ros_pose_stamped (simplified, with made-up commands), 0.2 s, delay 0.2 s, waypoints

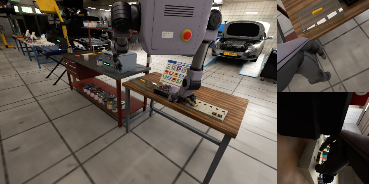R 221 -413 29, -65 -55 -53, 57 -81 14, 24, tips 14 19 124, 23 73 126, 5 44 74, -11 40 66, -27 38 60. L 598 259 217, -46 34 -82, -51 65 56, 24, tips 15 -20 124, 23 -73 125, 5 -44 74, -11 -40 66, -27 -38 59. Base. Camera -666 255 631, 88 -16 -46, -16 -99 4
right_pose: {position: {x: 0.2214, y: -0.4135, z: 0.0289}, orientation: {x: 0.844, y: 0.231, z: -0.439, w: 0.206}}
right_gripper: {position: 0.0239}
right_thumb: {thumb_x: 0.0136, thumb_y: 0.0195, thumb_z: 0.1242}
right_index: {index_x: 0.0228, index_y: 0.0727, index_z: 0.1259}
right_middle: {middle_x: 0.0050, middle_y: 0.0440, middle_z: 0.0742}
right_ring: {ring_x: -0.0113, ring_y: 0.0401, ring_z: 0.0664}
right_little: {little_x: -0.0270, little_y: 0.0376, little_z: 0.0600}
left_pose: {position: {x: 0.5983, y: 0.2587, z: 0.2170}, orientation: {x: 0.334, y: -0.893, z: -0.254, w: 0.165}}
left_gripper: {position: 0.0235}
left_thumb: {thumb_x: 0.0145, thumb_y: -0.0197, thumb_z: 0.1240}
left_index: {index_x: 0.0228, index_y: -0.0727, index_z: 0.1252}
left_middle: {middle_x: 0.0050, middle_y: -0.0437, middle_z: 0.0738}
left_ring: {ring_x: -0.0113, ring_y: -0.0401, ring_z: 0.0663}
left_little: {little_x: -0.0271, little_y: -0.0377, little_z: 0.0595}
base: {forward: 0.0000, left: 0.0000, turn_left: 0.000}

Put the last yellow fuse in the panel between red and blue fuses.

right_pose: {position: {x: 0.2204, y: -0.4131, z: 0.0259}, orientation: {x: 0.844, y: 0.232, z: -0.439, w: 0.204}}
right_gripper: {position: 0.0115}
right_thumb: {thumb_x: 0.0148, thumb_y: 0.0272, thumb_z: 0.1243}
right_index: {index_x: 0.0217, index_y: 0.0654, index_z: 0.1258}
right_middle: {middle_x: 0.0050, middle_y: 0.0436, middle_z: 0.0738}
right_ring: {ring_x: -0.0113, ring_y: 0.0401, ring_z: 0.0666}
right_little: {little_x: -0.0270, little_y: 0.0376, little_z: 0.0601}
left_pose: {position: {x: 0.5982, y: 0.2590, z: 0.2171}, orientation: {x: 0.334, y: -0.893, z: -0.254, w: 0.165}}
left_gripper: {position: 0.0236}
left_thumb: {thumb_x: 0.0152, thumb_y: -0.0188, thumb_z: 0.1243}
left_index: {index_x: 0.0226, index_y: -0.0728, index_z: 0.1252}
left_middle: {middle_x: 0.0050, middle_y: -0.0435, middle_z: 0.0742}
left_ring: {ring_x: -0.0112, ring_y: -0.0398, ring_z: 0.0662}
left_little: {little_x: -0.0267, little_y: -0.0377, little_z: 0.0597}
base: {forward: 0.0001, left: 0.0002, turn_left: 0.000}
